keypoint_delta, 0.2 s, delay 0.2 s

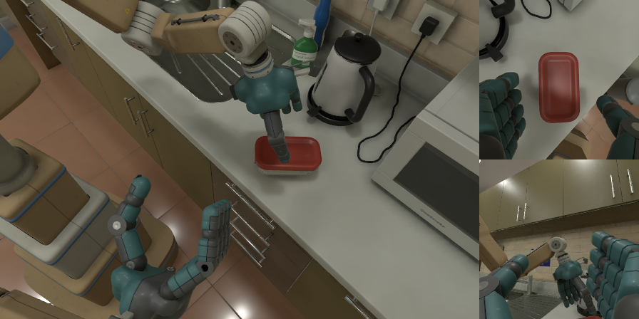R -82 450 203, 28 -53 80, 94 0 -33, 99, tips 0 -64 180, 43 61 183, 14 61 183, -14 61 183, -43 61 183. L 113 607 475, 36 93 -10, -3 -9 -100, 123, tips 0 76 180, 43 -73 184, 14 -73 184, -14 -73 184, -43 -73 184. Camera 757, 2 84 54, 100 -2 0

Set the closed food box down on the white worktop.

R501500500495500501504501498t500500499i500500500m500500500r500500500l500500500 L486493504514489492517495500t500501500i500500500m500500500r500500500l500500500
